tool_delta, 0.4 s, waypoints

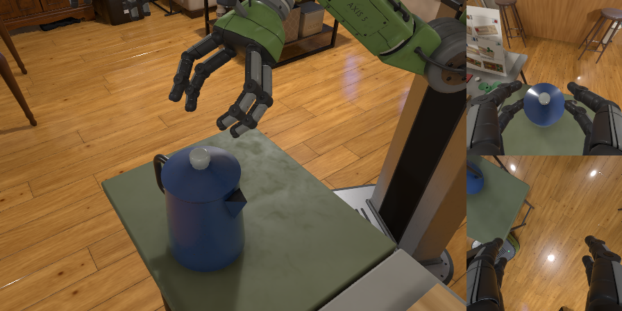R -248 259 745, -5 100 -8, -90 -1 43, 126, tips 18 -74 147, 18 74 147, -18 74 147, -18 -74 147. L -36 277 404, -50 66 -55, -74 0 67, 72, tips 18 44 146, 18 -44 147, -18 -43 147, -18 43 147. Camera 545, 0 66 75, 100 1 0

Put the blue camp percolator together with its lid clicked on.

R499500499500500500500m500500500r500500500 L492500445500500500498t500500500i500501499m500500500r500500500
